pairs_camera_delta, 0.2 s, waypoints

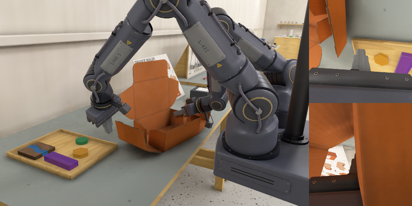R 104 47 1210, -70 26 67, -64 21 -74, 2. L -155 89 895, 1 72 69, -61 55 -57, 0. Base. Camera 462, 2 -96 -29

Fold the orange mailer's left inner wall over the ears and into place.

R: position x=+0 y=+6 z=+1 rotation rx=+0.6 ry=+0.0 rz=+0.6 grip=-2 | L: position x=-1 y=+43 z=+17 rotation rx=+2.3 ry=-0.4 rz=-0.2 | base forward=+0 left=+0 turn_left=+0.0
